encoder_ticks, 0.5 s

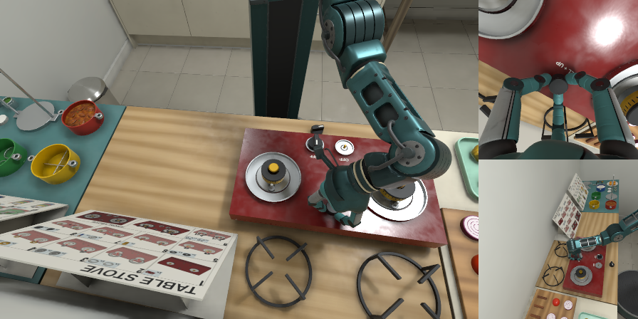R joints -9 49 40 -39 -98 -78, 608 11 75, 0 0 -100, 10 99 0, 26, tips 0 -22 152, 19 11 152, -18 10 152. Torso joints 770. Base. Camera 789 -173 654, -50 -4 -87, 7 99 -8
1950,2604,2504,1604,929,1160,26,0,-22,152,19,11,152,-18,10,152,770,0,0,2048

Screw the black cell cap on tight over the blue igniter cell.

1956,2682,2342,1639,914,1319,33,0,-25,152,23,13,153,-21,12,152,770,0,0,2048
